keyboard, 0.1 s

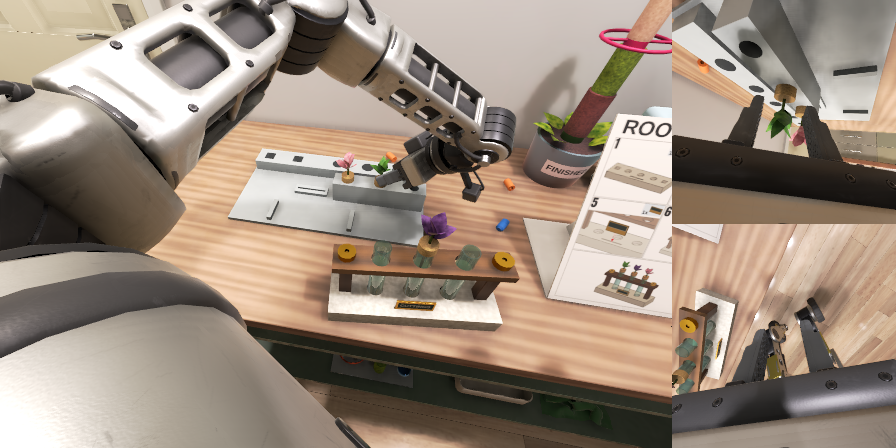R 319 250 86, 0 100 0, 51 0 -86, 36. L 110 383 463, -47 73 50, -73 0 -68, 44. Base. Head 40 49. Camera 480, 0 76 66, 100 0 0

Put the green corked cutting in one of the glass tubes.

L> a4 f6 w4
